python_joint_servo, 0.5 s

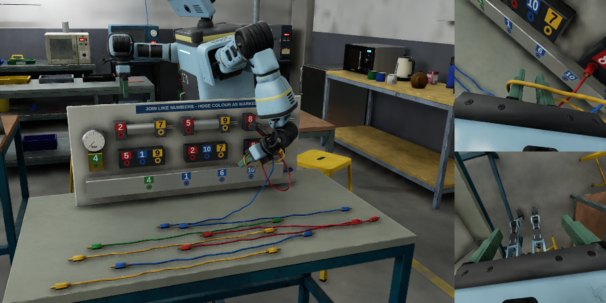R joints 97 35 -79 121 -85 100 -94, 345 -120 327, 0 0 -100, 0 -100 0, 110. L joints -7 115 -93 110 37 64 -14, 18 482 166, 38 -66 -64, -86 -51 1, 21. Torso joints 517. Base. Camera 579 1835 671, -33 -89 -30, -94 34 1
right.servo_j([1.688, 0.613, -1.373, 2.104, -1.483, 1.740, -1.645])
right.gripper.move(0.110)
left.servo_j([-0.131, 2.007, -1.624, 1.926, 0.653, 1.118, -0.237])
left.gripper.move(0.021)
torso.move(0.517)
base.move(0.000, 0.000, 0.000)

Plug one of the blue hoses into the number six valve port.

right.servo_j([1.688, 0.610, -1.374, 2.101, -1.483, 1.740, -1.645])
left.servo_j([-0.209, 2.053, -1.521, 1.723, 0.334, 1.259, -0.208])
